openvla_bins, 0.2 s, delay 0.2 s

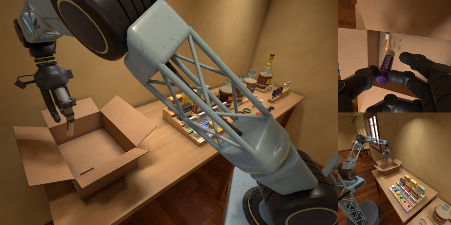R -380 6 661, 14 92 37, -69 -18 70, 15, tips 0 -41 176, 30 17 180, 0 -2 165, -30 -25 119. Base. Camera 667, 5 -84 -54

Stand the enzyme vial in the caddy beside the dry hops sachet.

170 119 148 130 114 123 1 128 128 128 128 128 128 128 128 128 128 128 128 128 128 128
